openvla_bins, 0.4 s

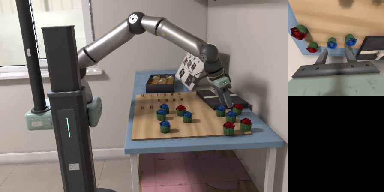R 343 25 1173, 40 86 33, -19 -27 94, 56. Camera 475, -6 -96 -29

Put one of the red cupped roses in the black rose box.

165 149 64 131 144 122 132
